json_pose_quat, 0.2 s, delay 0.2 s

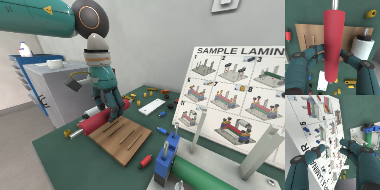R 388 -382 276, 1 0 -100, -71 70 0, 34, tips 0 -26 145, 12 25 147, -12 25 147. L 451 108 82, 0 0 -100, 57 82 0, 31, tips 0 24 145, 12 -24 146, -12 -24 146. Base. Head 0 26. Camera 200 0 267, 90 0 -44, 0 -100 0
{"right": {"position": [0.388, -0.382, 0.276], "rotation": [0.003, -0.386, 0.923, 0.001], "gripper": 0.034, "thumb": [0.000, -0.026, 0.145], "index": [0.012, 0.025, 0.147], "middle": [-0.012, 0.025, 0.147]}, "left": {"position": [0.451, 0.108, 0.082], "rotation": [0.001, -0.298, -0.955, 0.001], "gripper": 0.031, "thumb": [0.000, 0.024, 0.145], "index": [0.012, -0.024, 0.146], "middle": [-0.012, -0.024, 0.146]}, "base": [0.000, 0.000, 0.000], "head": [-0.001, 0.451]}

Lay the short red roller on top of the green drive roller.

{"left": {"position": [0.447, 0.107, 0.091], "rotation": [0.001, -0.302, -0.953, 0.001], "gripper": 0.016, "thumb": [0.000, -0.006, 0.129], "index": [0.012, 0.004, 0.135], "middle": [-0.012, 0.001, 0.137]}, "head": [-0.002, 0.451]}
